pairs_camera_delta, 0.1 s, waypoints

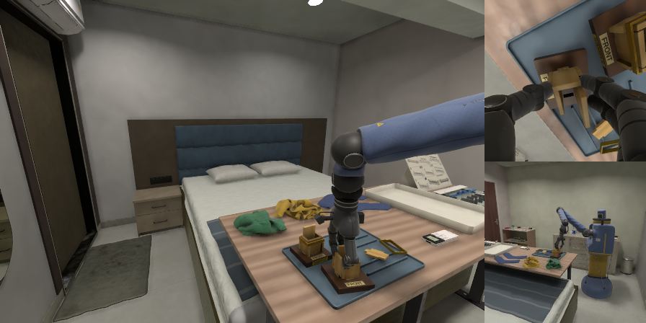R 314 294 614, 11 94 32, 11 -33 94, 41, tips 0 -27 176, 15 28 180, -15 44 178. Base. Head -32 13. Camera 524, 0 -98 -22

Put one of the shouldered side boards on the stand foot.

position x=+0 y=+5 z=+1 rotation rx=-0.2 ry=+0.2 rz=+0.0 grip=-14 thumb thumb_x=+0 thumb_y=+12 thumb_z=-3 index index_x=+0 index_y=-19 index_z=-6 middle middle_x=+0 middle_y=+0 middle_z=+0 | base forward=+0 left=+0 turn_left=+0.0 | head pan=-0.5 tilt=+0.3
